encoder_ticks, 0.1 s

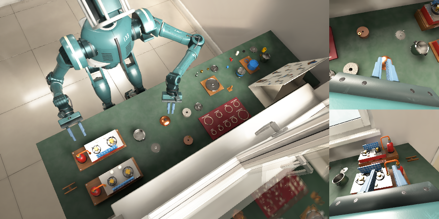R joints -21 26 33 139 -141 56 2, 416 -387 156, 93 -1 -36, -2 -100 0, 45. L joints 79 46 -82 111 -117 64 37, 528 118 134, 49 -29 -82, -52 -86 -1, 12. Torso joints 316. Base. Camera 867 -263 1299, -29 28 -92, 53 85 9
1808,2348,2419,3628,448,2688,2071,45,2949,2573,1120,3308,715,2781,2465,12,316,0,0,2048

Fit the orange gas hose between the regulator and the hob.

1811,2357,2425,3633,454,2709,2081,45,2949,2573,1119,3308,715,2781,2465,12,315,0,0,2048
